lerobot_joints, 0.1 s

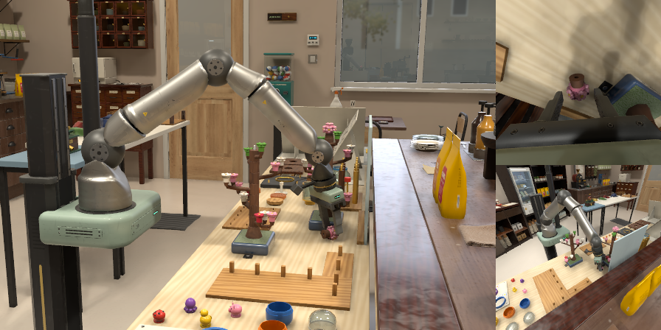R joints -14 49 -4 87 16 33 -37, 660 152 38, 19 14 -97, -60 80 0, 55. Torso joints 492. Camera 740 -1423 526, -20 96 -19, 98 20 0
{"j1.pos": -14.1, "j2.pos": 48.7, "j3.pos": -3.7, "j4.pos": 86.7, "j5.pos": 15.9, "j6.pos": 33.3, "j7.pos": -37.3, "grip.pos": 50, "t1.pos": 491.9}

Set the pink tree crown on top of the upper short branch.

{"j1.pos": -13.8, "j2.pos": 50.1, "j3.pos": -3.2, "j4.pos": 86.6, "j5.pos": 16.1, "j6.pos": 31.9, "j7.pos": -37.7, "grip.pos": 50, "t1.pos": 492.0}
